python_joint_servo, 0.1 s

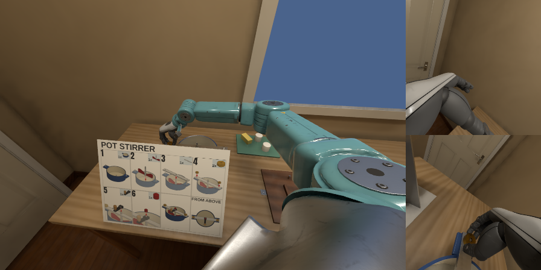R joints 76 49 -80 85 69 -48 15, 591 -250 90, 0 0 -100, 90 43 0, 20, tips 15 30 124, 24 64 125, 5 64 125. L joints 80 37 -20 103 71 -83 80, 531 160 523, 18 -88 -45, -98 -18 -3, 96, tips 15 12 123, 21 -106 124, 4 -106 125. Torso joints 358. Base. Head -40 40. Camera 117 -55 554, 58 -49 -64, -64 -76 0
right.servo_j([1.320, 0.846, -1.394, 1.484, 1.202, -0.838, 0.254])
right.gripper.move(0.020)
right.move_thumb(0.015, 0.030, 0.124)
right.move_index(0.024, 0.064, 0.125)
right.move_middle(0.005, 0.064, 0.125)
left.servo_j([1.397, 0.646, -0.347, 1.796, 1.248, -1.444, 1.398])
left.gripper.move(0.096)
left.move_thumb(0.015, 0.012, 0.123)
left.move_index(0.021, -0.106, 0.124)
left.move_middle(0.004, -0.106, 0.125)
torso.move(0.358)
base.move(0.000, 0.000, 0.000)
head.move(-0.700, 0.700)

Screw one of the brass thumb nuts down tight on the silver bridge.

right.servo_j([1.322, 0.847, -1.393, 1.484, 1.203, -0.842, 0.253])
right.gripper.move(0.005)
right.move_thumb(0.019, 0.059, 0.113)
right.move_index(0.021, 0.049, 0.120)
right.move_middle(0.005, 0.048, 0.118)
left.servo_j([1.397, 0.646, -0.347, 1.797, 1.248, -1.444, 1.399])
